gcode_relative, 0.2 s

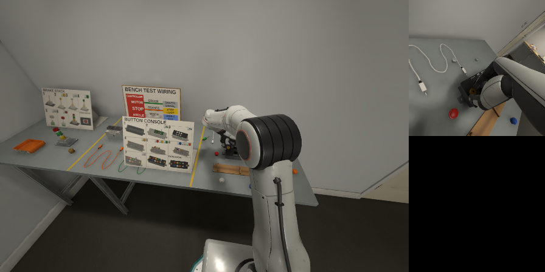R 680 104 932, 1 0 -100, 49 -87 1, 10, tips 22 43 177, 22 85 178, 10 64 91, -14 60 81, -32 59 74. Base. Head 8 41. Camera 26 169 1578, 75 11 -66, 14 -99 0

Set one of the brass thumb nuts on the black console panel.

G91 G1 X0.0 Y0.0 Z0.0 A0.0 B0.0 C0.0 S12.3
M100 (thumb) -10.3 2.2 -0.2
M100 (index) 9.1 -2.4 -0.4
M100 (middle) 0.0 0.7 2.9
M100 (ring) 0.1 0.0 2.0
M100 (little) 0.6 0.1 1.7
